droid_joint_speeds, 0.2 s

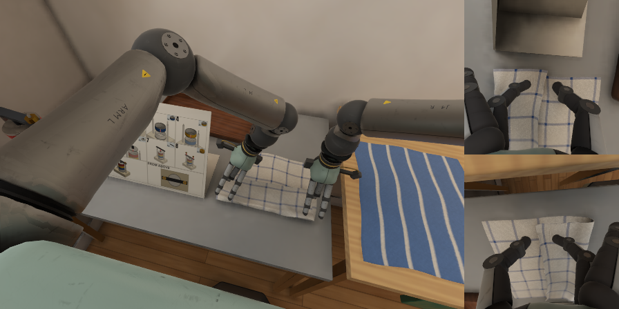R joints 97 26 -124 95 -59 3 -22, 532 -159 53, 1 0 -100, -100 1 -1, 35, tips 0 -27 145, 23 102 130, 0 26 147, -23 103 129. L joints 96 -1 -130 78 -75 9 -13, 532 122 51, 0 40 -91, 100 0 0, 36, tips 0 27 145, 23 -103 129, 0 -26 147, -23 -103 129. Torso joints 750. Base. Camera 128 17 688, 59 14 -80, 24 -97 0

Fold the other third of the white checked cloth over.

[0.03, -0.18, -0.06, -0.47, 0.04, 0.29, -0.15, 0.72, 0.000, 0.000, 0.000, 0.000, 0.000, 0.000, 0.000, 0.000, 0.000, 0.000, 0.000, 0.000, -0.01, -0.08, -0.08, -0.52, 0.10, 0.17, -0.47, 0.71, 0.000, 0.000, 0.000, 0.000, 0.000, 0.000, 0.000, 0.000, 0.000, 0.000, 0.000, 0.000, -0.004, 0.000, 0.000, 0.00]
